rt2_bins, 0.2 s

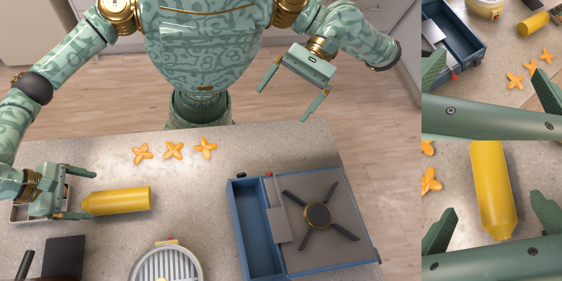R 569 -339 111, 0 63 -78, 100 1 0, 94. L 443 140 271, 57 -61 -55, -72 -69 2, 110. Camera 772 -88 772, -44 9 -89, 12 99 4

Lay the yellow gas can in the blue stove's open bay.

0 129 137 102 131 128 127 37 128 128 128 128 128 128 0
